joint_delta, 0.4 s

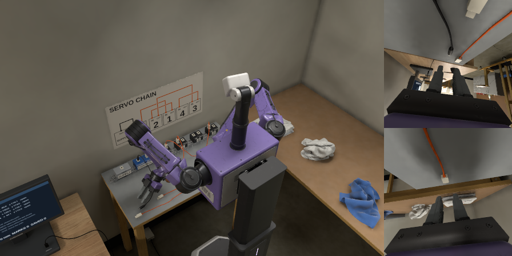R joints 106 32 35 126 38 114 -35, 333 -308 72, 0 -75 -67, 100 1 0, 26. L joints 122 18 15 127 65 80 -20, 333 352 72, -7 71 -70, -100 -9 0, 26. Torso joints 790. Base. Camera -698 775 1550, 60 -43 -67, -58 -81 0

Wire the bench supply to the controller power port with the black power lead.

R500500500499500500500500 L481497500489493495510500 B500500500
